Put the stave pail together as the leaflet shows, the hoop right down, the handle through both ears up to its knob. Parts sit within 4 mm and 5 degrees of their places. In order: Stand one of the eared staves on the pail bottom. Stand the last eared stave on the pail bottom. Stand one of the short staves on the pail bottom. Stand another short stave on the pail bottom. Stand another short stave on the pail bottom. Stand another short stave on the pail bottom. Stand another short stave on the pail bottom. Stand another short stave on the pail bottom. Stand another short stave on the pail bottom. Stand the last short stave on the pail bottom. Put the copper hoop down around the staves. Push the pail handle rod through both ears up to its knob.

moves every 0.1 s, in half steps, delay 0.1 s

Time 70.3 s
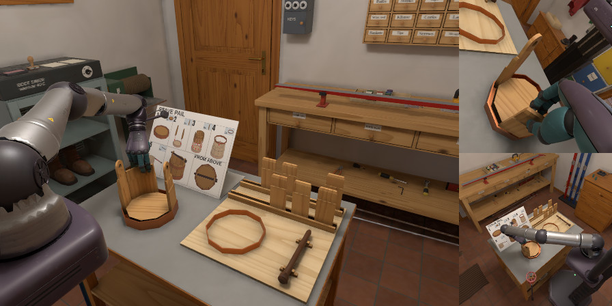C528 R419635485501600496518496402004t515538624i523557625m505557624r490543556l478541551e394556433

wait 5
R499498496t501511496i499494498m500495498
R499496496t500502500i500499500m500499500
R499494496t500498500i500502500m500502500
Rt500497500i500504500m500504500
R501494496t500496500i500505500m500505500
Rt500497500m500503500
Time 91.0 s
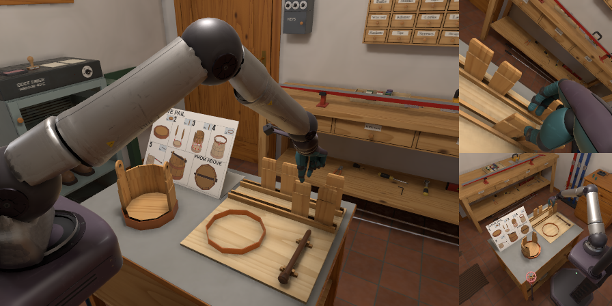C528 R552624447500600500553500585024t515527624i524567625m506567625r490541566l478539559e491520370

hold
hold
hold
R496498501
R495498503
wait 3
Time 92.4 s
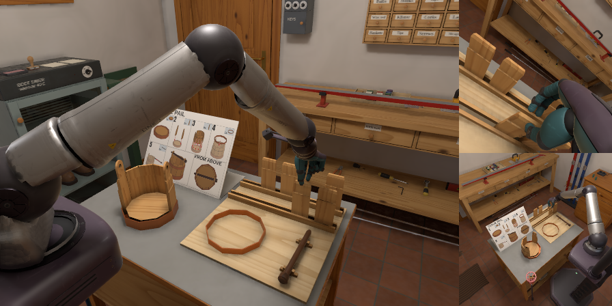C528 R552629447500600500553500585016t515532623i524564625m506564624r490541565l479539559e492523372

R497522497t500502500i500496500m500495500
R496510499t500504500i500495500m500494500
R498504499t500504500i500495500
Rt500504500
Rt500503499i499498499m500498499r500500499
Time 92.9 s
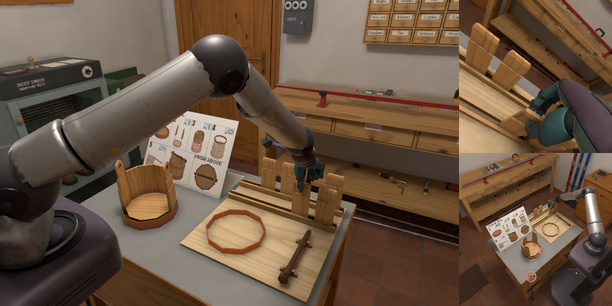C528 R552634447500600500553500585008t515534624i524558625m506557626r490541566l479539560e493526372

Rt501511496i499495498m500494497r500500497l500500498
Rt502518493i498492497m499491495
R498494499t502518493i498492497m499490495r500500497l501500497
R498470499r500500497
R492442500500496500500t502518493i499490496m500490495r500500497l501501497
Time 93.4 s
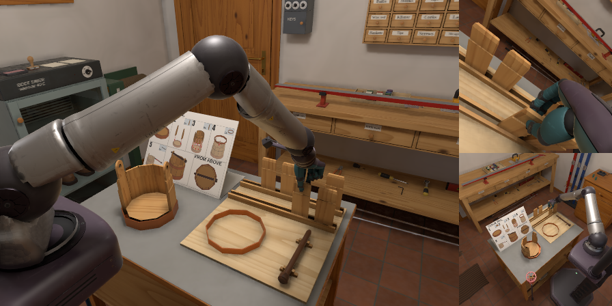C528 R552634447500600500553500585004t515537624i523556625m506556625r490541563l479539557e493526372

R465420510500480500500r500500497
R432414523500460500500r500500497l500500498
R402424535502440501500i498491497l500500498
R381442541502426501500i498492497r500501497l500500498
R375460542502416501500
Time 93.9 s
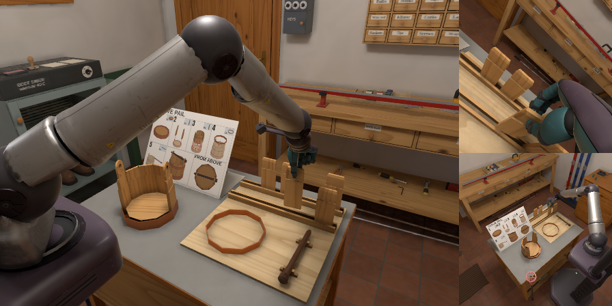C528 R544621450500600500538500592004t516537624i524556625m507556625r490540559l479540554e491518367

R375472542502412501500t501517494m498491496l500501499
R380484537502412501500
R385490536502412501500t501516494r499501499l500501499
R390496534502412501500
R392500532504412501500
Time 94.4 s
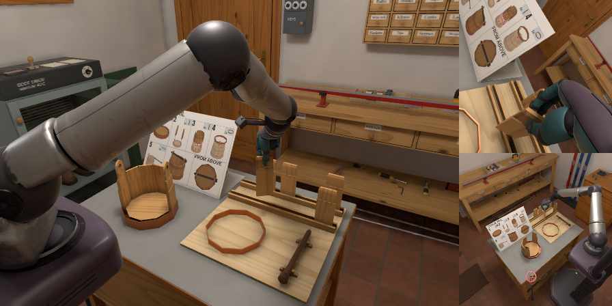C528 R520616459500600501481499598004t515537624i524556625m506556625r490542557l478541552e494521363

R393504530503412503500
R395506529501412502500
R395508529501412502500
R397508529501412502500
R395512529501412502500
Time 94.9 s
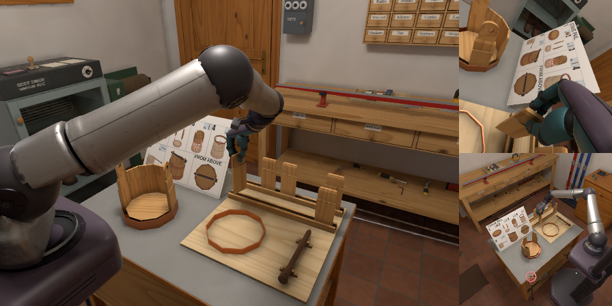C528 R500616466499600502429498570004t515537624i524556625m506555625r490542556l478541551e495530372

R393512530499412502500t501515494i498493497m500492496r500501499
R391514530500414500500
R386514530500414500500l500501500
R380514531500414500500t501517494i499492497m499491496
R374514531499414502500t501518493i499491497
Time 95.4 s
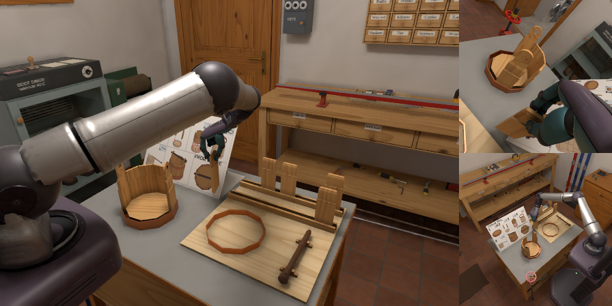C528 R479619472497600501402497517004t515537623i523556625m506555625r490543556l478542551e489539390

R366516528499416502500t501519493m500490495
R364520522499422502500m500490495
R379522507500436500500
R401522495500454500500t501517494i498493497m499491496
R438514490500474500500
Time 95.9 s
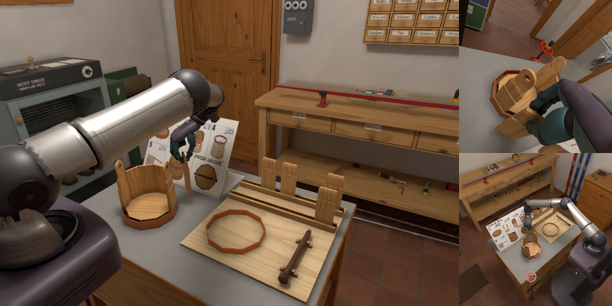C528 R453623478496600499407496463004t515537624i524555625m507555625r490543556l478542551e473546409

Rt501515495m499492496
Rt501514495i499493498
Ri499494498
hold
hold
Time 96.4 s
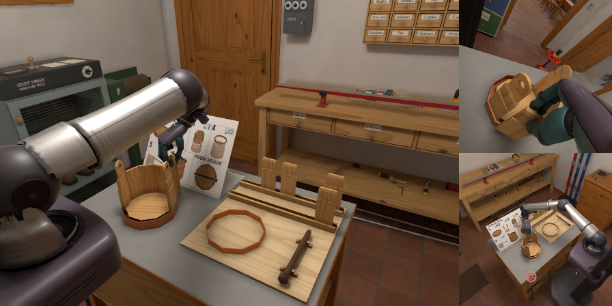C528 R445625478497600499412496452004t515537624i524556625m506556625r490543556l478542551e470546411

Rt501513495m500493496
hold
R504498495
Rt501515494i499493497m499492496
Rt501517494i499492497m499491496
Rt502518494i498492497m499490496
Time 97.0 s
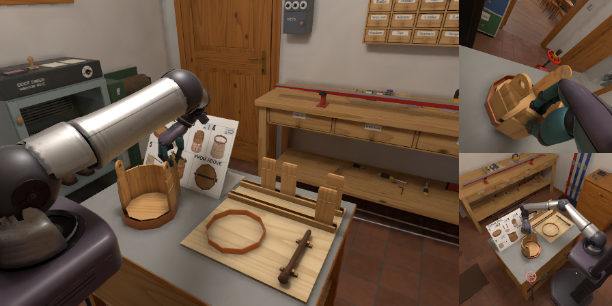C528 R445625477496600499412496452004t515537624i524556625m507556625r490543556l478542551e470546411

Rt502519493
Rt502518493m499490495
Rt501516494m499491495
R499498496500498500500t501514495i499493497m499492496
R497500495499496504500
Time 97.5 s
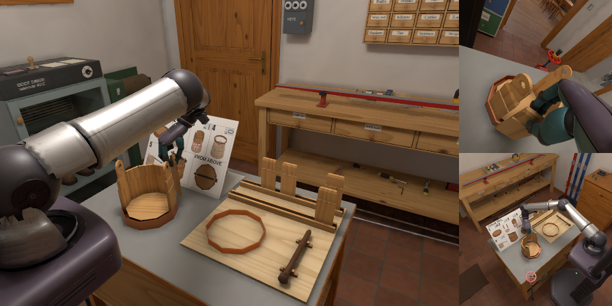C528 R446625477496600499412496452004t515537624i523556625m506555625r490543556l478542551e470546411

R493502494498494506500
R492504491498494508500
R490504491498494508500
R489504488
R486504490499498504500t501515494
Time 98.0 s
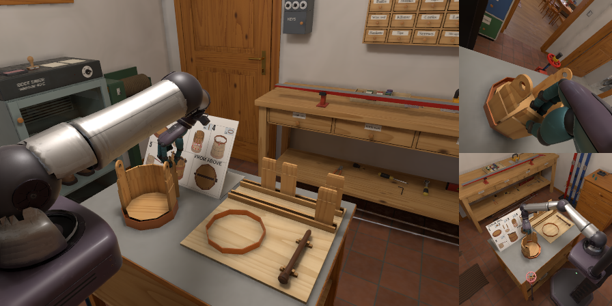C528 R444626477493600497414493449004t515537624i523556625m506555625r490543556l478542551e470548412

R486502490
R488504490
R492504491499500502500t501517494i499492497m500491495
R495506494t501518493
R499506496500500500500i498491497m499490495
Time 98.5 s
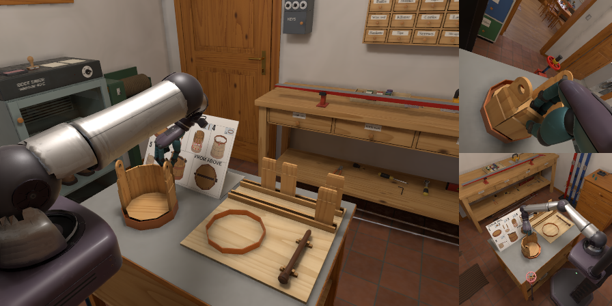C528 R442627475491600497415491449004t515537624i524556625m506555625r490543556l478542551e470548412

R501504498501500498500i498492497
R501500496504500495500
R502500499504500493500
R502498499505500491500
R502502499504500493500
